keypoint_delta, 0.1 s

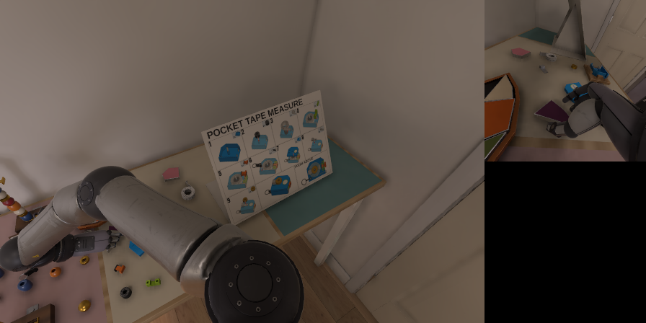R -372 629 321, -5 85 52, 99 0 10, 30, tips 13 10 104, 13 69 105, 5 36 62, -8 34 55. Base. Head -79 46. Camera 654, 0 72 70, 100 0 0

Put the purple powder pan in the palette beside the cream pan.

R500509505507501501491501499t500509500i500492500m500500500r500501499 B500500500
